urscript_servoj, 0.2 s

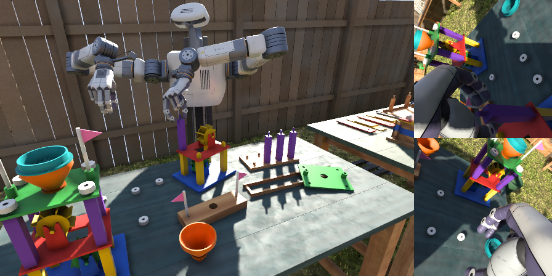R joints 130 77 -110 123 81 -75 48, 481 -320 302, 0 0 -100, 100 0 0, 53, tips 15 13 124, 24 80 125, 6 81 126, -10 40 66, -21 39 60. L joints 112 14 -98 111 69 -67 48, 480 -79 256, 25 21 -95, -62 79 1, 33, tips 15 -23 124, 24 -72 125, 6 -71 125, -10 -42 57, -22 -41 51. Torso joints 592. Base. Camera 1325 -9 529, -92 3 -40, 5 100 -4
servoj([2.2766, 1.3364, -1.9252, 2.1525, 1.4204, -1.3164, 0.8349]) # right
rq_move(115) # right
set_thumb([0.015, 0.013, 0.124]) # right
set_index([0.024, 0.080, 0.125]) # right
set_middle([0.006, 0.081, 0.126]) # right
set_ring([-0.010, 0.040, 0.066]) # right
set_little([-0.021, 0.039, 0.060]) # right
servoj([1.9499, 0.2459, -1.7086, 1.9434, 1.2050, -1.1706, 0.8312]) # left
rq_move(167) # left
set_thumb([0.015, -0.023, 0.124]) # left
set_index([0.024, -0.072, 0.125]) # left
set_middle([0.006, -0.071, 0.125]) # left
set_ring([-0.010, -0.042, 0.057]) # left
set_little([-0.022, -0.041, 0.051]) # left
set_torso([0.592])
set_base([0.000, 0.000, 0.0000])

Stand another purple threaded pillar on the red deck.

servoj([2.2758, 1.3367, -1.9259, 2.1537, 1.4188, -1.3154, 0.8361]) # right
set_index([0.024, 0.081, 0.125]) # right
servoj([2.0131, 0.2391, -1.6614, 1.9159, 1.3002, -1.1962, 0.7901]) # left
rq_move(138) # left
set_thumb([0.015, -0.018, 0.124]) # left
set_index([0.024, -0.076, 0.125]) # left
set_middle([0.006, -0.076, 0.125]) # left
set_ring([-0.010, -0.041, 0.060]) # left
set_little([-0.022, -0.040, 0.054]) # left
